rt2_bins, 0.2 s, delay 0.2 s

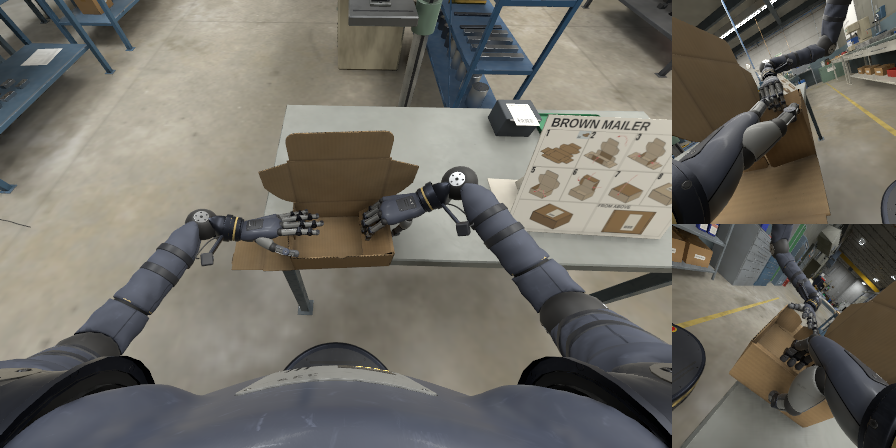R 448 -115 846, -5 29 -96, -16 94 29, 50, tips 16 17 124, 21 82 125, 4 82 125, -12 83 122, -27 79 109. L 413 112 824, -16 -58 -80, -24 81 -54, 49, tips 69 -86 87, 34 -146 93, 5 -156 99, -23 -148 94, -49 -124 82. Base. Head 0 59. Camera 118 0 1440, 52 0 -85, 0 -100 0

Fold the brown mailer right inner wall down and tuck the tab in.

0 128 126 125 115 126 128 181 128 129 128 129 127 128 128 127 128 128 128 128 128 127 128 128 128 128 128 128 128 120 127 127 128 128 128 128 128 128 128 128 128 128 128 128 128 128 128 128 128 128
